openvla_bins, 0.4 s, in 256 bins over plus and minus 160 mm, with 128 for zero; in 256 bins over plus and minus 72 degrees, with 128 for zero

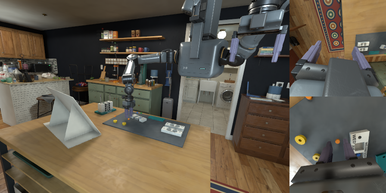R -126 150 1039, -5 97 23, 65 -15 74, 34. L 337 -120 415, -5 97 23, -73 -19 66, 94. Base. Camera 432, 5 -97 -23

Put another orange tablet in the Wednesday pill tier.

127 134 130 128 128 128 92 128 128 128 128 128 128 255 128 128 128
